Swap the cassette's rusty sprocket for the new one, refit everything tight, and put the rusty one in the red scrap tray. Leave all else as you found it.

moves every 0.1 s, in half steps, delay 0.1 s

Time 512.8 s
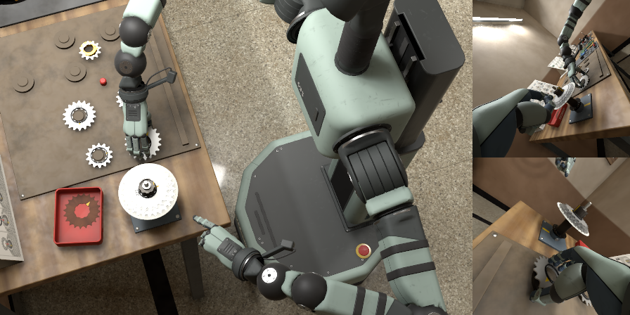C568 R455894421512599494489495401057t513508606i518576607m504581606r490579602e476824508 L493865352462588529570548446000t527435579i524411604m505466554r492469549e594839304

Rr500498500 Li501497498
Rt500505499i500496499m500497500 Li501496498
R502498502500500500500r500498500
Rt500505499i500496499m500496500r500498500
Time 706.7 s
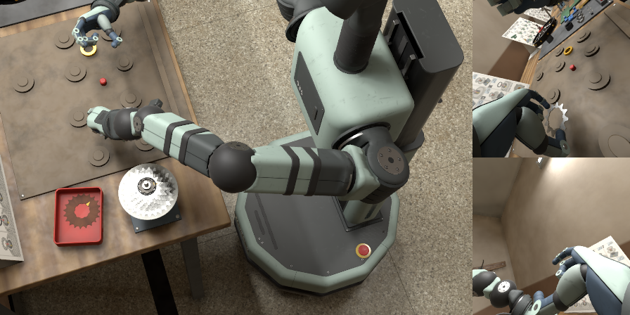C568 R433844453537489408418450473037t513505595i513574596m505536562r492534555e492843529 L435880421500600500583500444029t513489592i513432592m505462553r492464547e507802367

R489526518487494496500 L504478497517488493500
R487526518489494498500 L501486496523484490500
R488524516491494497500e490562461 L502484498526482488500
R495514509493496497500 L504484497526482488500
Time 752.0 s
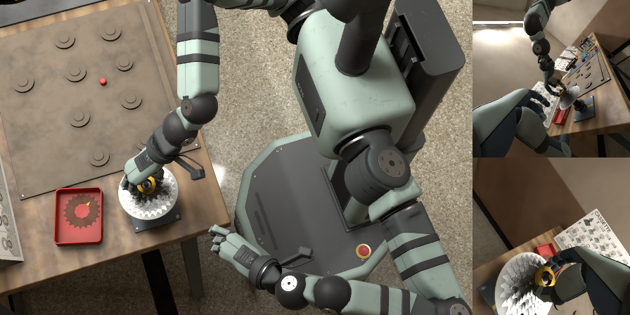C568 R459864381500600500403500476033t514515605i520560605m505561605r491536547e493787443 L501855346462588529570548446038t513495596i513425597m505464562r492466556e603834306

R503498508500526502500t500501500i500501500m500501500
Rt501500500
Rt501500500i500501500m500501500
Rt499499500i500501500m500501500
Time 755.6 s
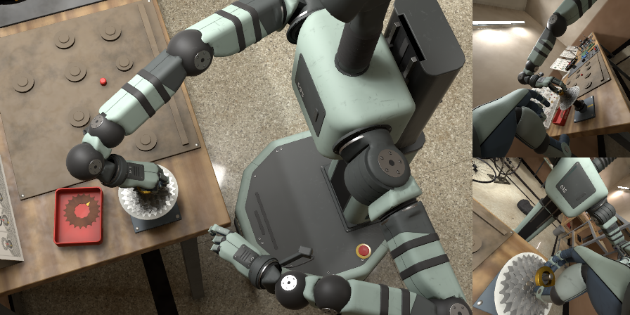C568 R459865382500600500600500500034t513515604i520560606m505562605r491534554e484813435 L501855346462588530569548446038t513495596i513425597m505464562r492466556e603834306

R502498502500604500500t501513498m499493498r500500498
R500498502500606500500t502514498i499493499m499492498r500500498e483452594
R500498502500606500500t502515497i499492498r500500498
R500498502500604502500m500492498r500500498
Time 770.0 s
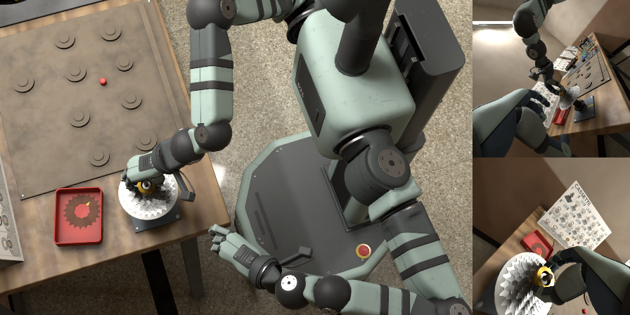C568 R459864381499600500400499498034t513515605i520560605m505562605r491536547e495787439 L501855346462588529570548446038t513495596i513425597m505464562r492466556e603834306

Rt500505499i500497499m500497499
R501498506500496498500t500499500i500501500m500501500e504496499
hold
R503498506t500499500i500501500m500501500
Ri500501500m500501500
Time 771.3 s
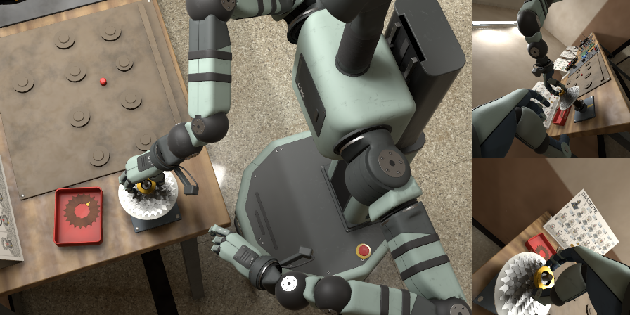C568 R459864381500600500405500468044t512510605i520567605m506567606r491534553e493783447 L501855346462588530569548446038t513495596i513425597m505464562r492466556e603834306

R503498506500394498500r500499503
R503500504498392498500
R502500502498392498500
R502498502498394500500e465538544
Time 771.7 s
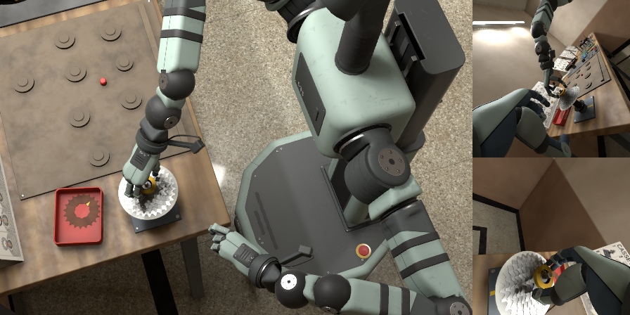C568 R459864382500600501456501410044t512511605i520567605m506567606r491533555e484786466 L501855346462588529569548446038t513495596i513425597m505464562r492466556e603834306

R502498502498392500500
R503498504498392498500
R501498506498394498500
R501500504498396500500
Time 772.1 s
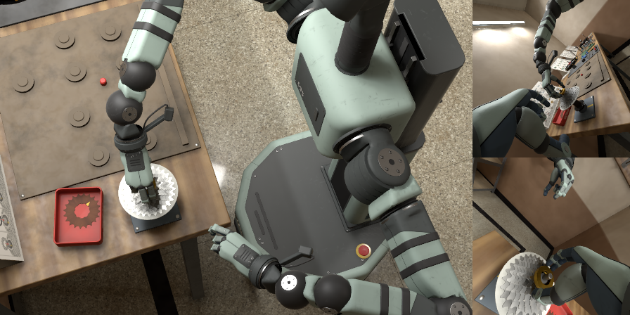C568 R459864382500600500535500406044t512511605i520567605m506567606r491533556e480793465 L501855346462588529570548446038t513495596i513425597m505464562r492466556e603834306

R503500504500394500500
R505500505500394500500
R503500506500394500500
R503500506500396500500
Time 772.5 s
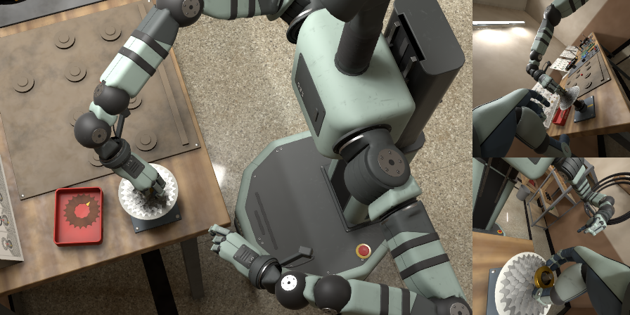C568 R459864382500600500592500461044t512511605i520567605m506567606r491533556e481803446 L501855346462588529570548446038t513495596i513425597m505464562r492466556e603834306

R503502506502398500500i500499500m500498500
R503500506502432500500t500504500i500496500m500495500e525570429
R505498505500474500500t500505500i500495500m500494500
Rt500505500i500495500m500497500
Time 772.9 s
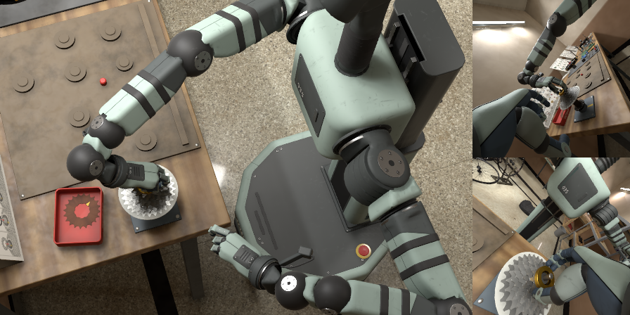C568 R459864382500600500599500511039t513513605i520564605m506565606r491533556e485815432 L501855346462588530570548446038t513495596i513425597m505464562r492466556e603834306

Rt500500499i500495500m500500499
Ri500495500
Ri500495500
Rt501505500i500499500m500497500
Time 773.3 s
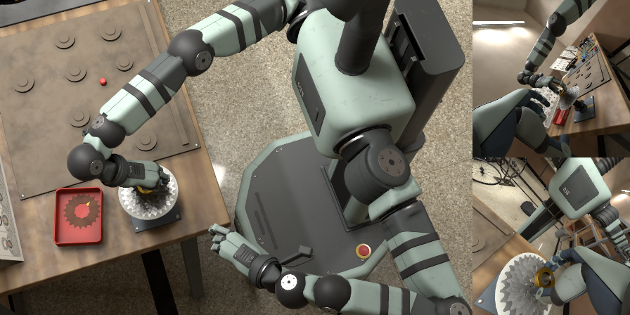C568 R459864382500600500599500511037t512513604i520560606m506565605r491533556e485815432 L501855346462588529569548446038t513495596i513425597m505464562r492466556e603834306

Rt501510499i499497499m500495499r500500498
R503500504500500500500
Rt500510499i499495499m500496499r500500497
Rt500510499i499494499m500495499
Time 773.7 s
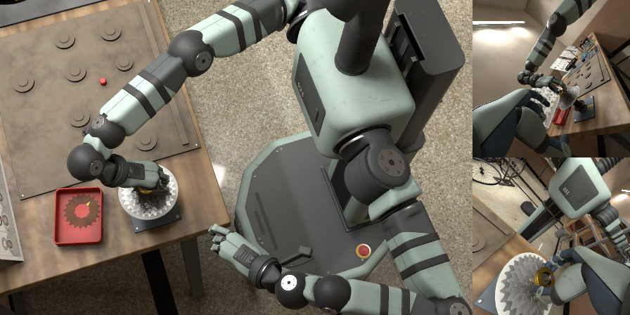C568 R459865382500600500599500511034t513515604i520560605m506563605r491533553e485815432 L501855346462588529570548446038t513495596i513425597m505464562r492466556e603834306

Rr500500498
Rr500500498
Rt500511498r500500498
hold
Ri500495499r500501498
R502500502500512500500
R502500502500542500500
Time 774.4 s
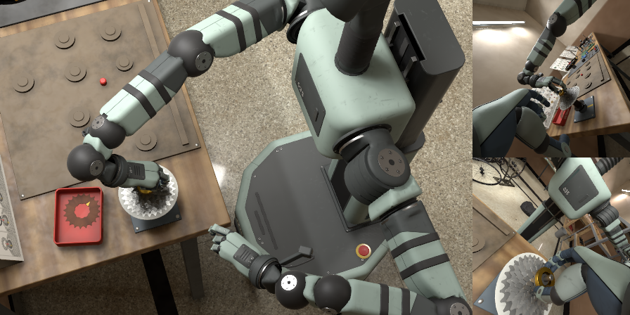C568 R459865382500600500599500510034t512514604i520560605m506562605r491534550e485814433 L501855346462588529570548446038t513495596i513425597m505464562r492466556e603834306

R502500502500568500500t500512498i499494499m499495499r500501498
R502500502500576500500t501513498m499494499
R502498502500578500500t501510499i499495499m499495499
R500498502498578500500r500501499
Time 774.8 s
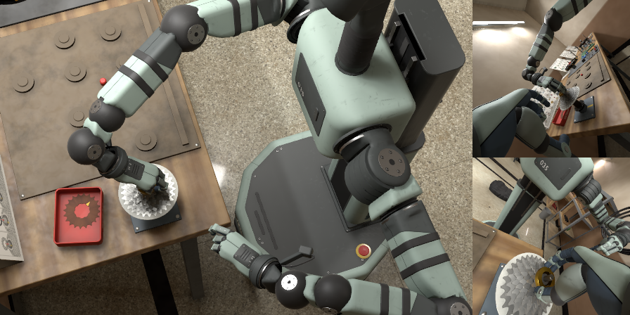C568 R460865382500600501595500469034t512515604i521560605m505563605r491535548e482805443 L501854346462588529569548446038t513495596i513425597m505464562r492466556e603834306

R500500500498576500500
R500498500500576502500t501511498e491478566
R498498502500576502500t501513498i499494499m500494499
R498500502500576500500t501510498i499495499m500495499
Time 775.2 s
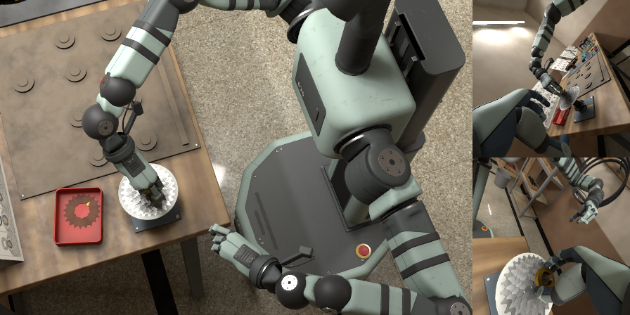C568 R460864382500600501556501417034t512515604i521560605m505563605r491536547e479796462 L501855346462588529570548446038t513495596i513425597m505464562r492466556e603834306

R498500500500578500500i499494499
R496500501500578502500t501512498i499493498m500493498
R496500503500576502500t501513498i499492498
R496500503500578500500t501514497
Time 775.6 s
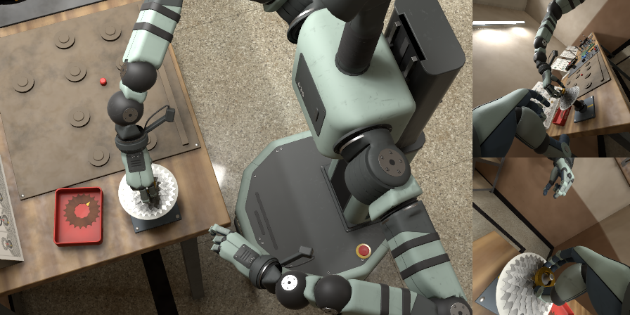C568 R460864382500600501508501400034t512515604i521560605m506563605r491536547e479793469 L501854346462588529569548446038t513495596i513425597m505464562r492466556e603834306

R496500503500578500500
R497500505500576502500
R497500505500578502500
R497500505502578500500
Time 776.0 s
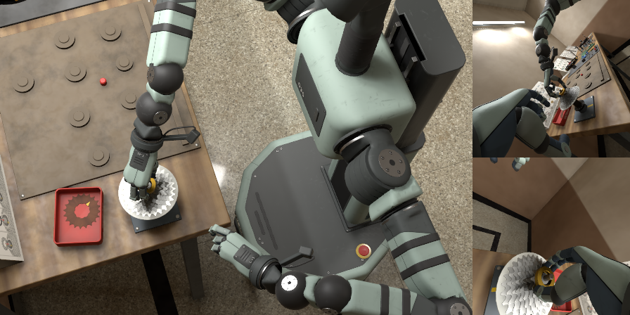C568 R460864381500600500446500416033t513516604i521560605m506563605r491536547e484787464 L501855346462588529570548446038t513495596i513425597m505464562r492466556e603834306

R497498505502578500500
R497498505502578502500e532496422
R497498507502570502500
R499498506500552500500t503514498i497492498
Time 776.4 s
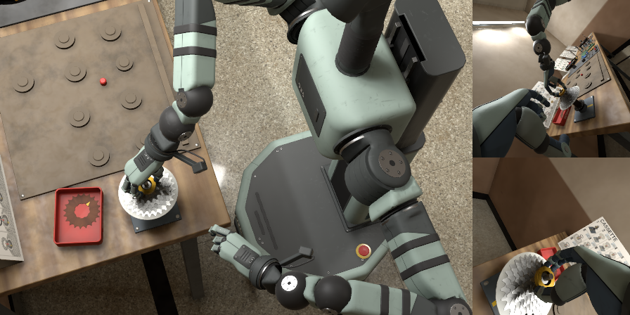C568 R459864381500600500409500459034t510515604i522560605m506563605r491536547e491785450 L501855346462588529570548446038t513495596i513425597m505464562r492466556e603834306

R501498504500492500500
Rt506514498i497491498
hold
hold
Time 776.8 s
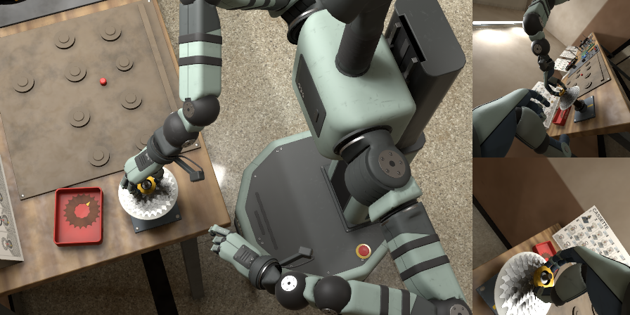C568 R459864382500600500408500461034t513515604i520561605m505562605r491536547e490785451 L501854346462588529570548446038t513495596i513425597m505464562r492466556e603834306

hold
Rt502512498i499492499m500495499
R501498504500492500500t501504500i500497500m500498500
R503498504500454500500t501500500i500501500m500501500
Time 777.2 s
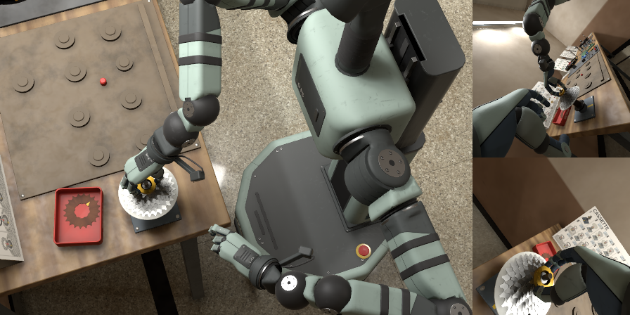C568 R459864381500600500408500461034t513515604i520561605m505562605r491536547e490785450 L501855346462588529569548446038t513495596i513425597m505464562r492466556e603834306

R503498504500416500500t500499500
R503500506498398498500i500501500m500501500
R503500506498400498500t499499500i500501500m500501500e460534567
R502500502498436500500t500497500i500502500m500502500
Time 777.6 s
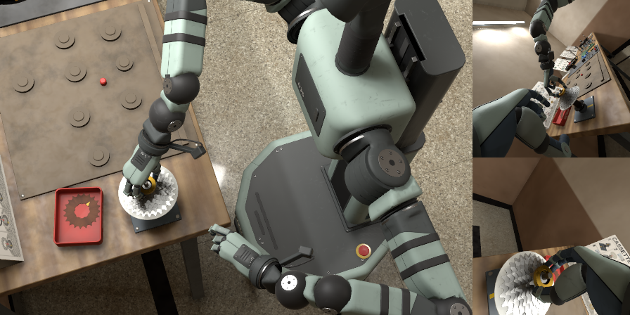C568 R459864382500600500448500415038t513514605i521564606m505564605r491536547e482789467 L501854346462588529569548446038t513495596i513425597m505464562r492466556e603834306

R504500501498478500500t500497500i500502500m500503500
Rm500503500
R502498502500500500500m500503500
Rr500500501
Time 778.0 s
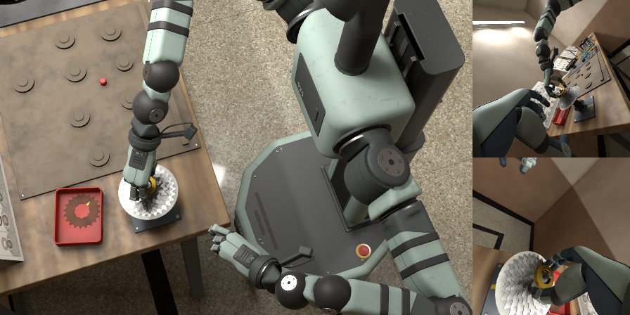C568 R460864382500600500465500406043t513511605i521566606m505567605r491536547e481790469 L501855346462588530569548446038t513495596i513425597m505464562r492466556e603834306

Ri500501500m500500499r500499504
R500500502m500499500r500498505
R500500500t500501500i499501500r500498506
hold
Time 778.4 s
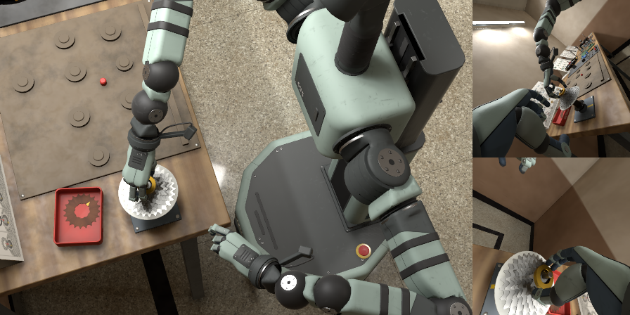C568 R459864382500600500465500406044t513511605i521567606m505567605r491535550e481790469 L501855346462588529570548446038t513495596i513425597m505464562r492466556e603834306

Rr500500503
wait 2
Rr500500501
hold
R500500500
hold
